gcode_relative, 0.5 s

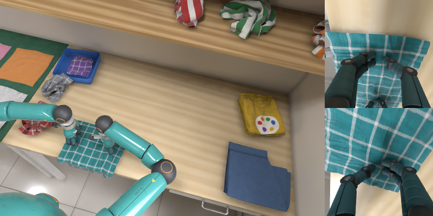R 477 -118 798, 1 1 -100, 92 39 1, 13, tips 0 -16 146, 12 14 146, -12 14 146. L 471 58 797, -2 0 -100, 100 5 -2, 12, tips 0 15 145, 12 -14 146, -12 -14 147. Base. Camera 109 -404 1842, 53 8 -84, 25 -97 6

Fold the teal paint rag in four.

T1 G91 G1 X31.6 Y0.5 Z-0.1 A0.0 B0.0 C0.0 S12.3
T2 G91 G1 X31.7 Y2.3 Z-0.1 A0.0 B0.0 C0.0 S15.5
T2 M100 (thumb) 0.0 1.5 0.0
T2 M100 (middle) 0.0 0.1 -0.2
